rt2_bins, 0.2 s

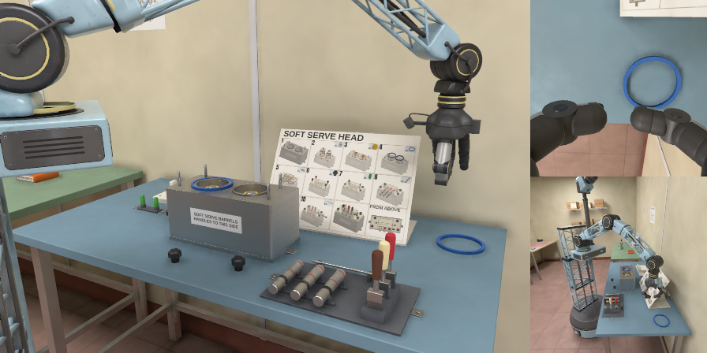R 917 -68 186, 0 1 -100, 79 62 1, 19, tips 0 -22 158, 30 124 157, 0 20 160, -30 125 157. Base. Camera 147 -847 486, 36 90 -26, 93 -38 -3

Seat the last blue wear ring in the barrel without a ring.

0 141 120 93 127 129 128 222 128 128 128 128 128 128 128 128 128 128 128 128 128 128 128
